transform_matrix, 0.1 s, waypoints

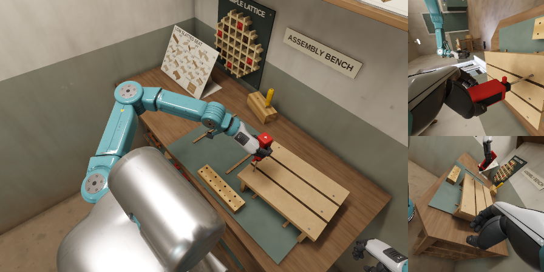R 450 -397 203, 0 0 -100, 51 86 0, 17, tips 15 30 124, 24 63 125, 7 63 125. L 542 30 288, 77 -24 -59, 33 94 3, 36, tips 13 -21 124, 23 -73 126, 5 -71 125. Base. Camera 21 -173 959, 47 44 -77, 68 -73 0
right matrix: -0.860 0.510 0.004 0.450 0.510 0.860 0.001 -0.397 -0.003 0.003 -1.000 0.203; gripper: 0.017; thumb: 0.015 0.030 0.124; index: 0.024 0.063 0.125; middle: 0.007 0.063 0.125
left matrix: -0.554 0.326 0.766 0.542 0.219 0.945 -0.244 0.030 -0.803 0.032 -0.594 0.288; gripper: 0.036; thumb: 0.013 -0.021 0.124; index: 0.023 -0.073 0.126; middle: 0.005 -0.071 0.125
base: 0.000 0.000 0.000

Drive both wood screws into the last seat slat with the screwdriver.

right matrix: -0.858 0.513 0.002 0.451 0.513 0.858 -0.004 -0.397 -0.004 -0.002 -1.000 0.203; gripper: 0.018; middle: 0.007 0.062 0.125
left matrix: -0.565 0.345 0.749 0.541 0.239 0.938 -0.251 0.031 -0.789 0.037 -0.613 0.274; gripper: 0.021; thumb: 0.021 -0.056 0.111; index: 0.021 -0.052 0.120; middle: 0.006 -0.053 0.118
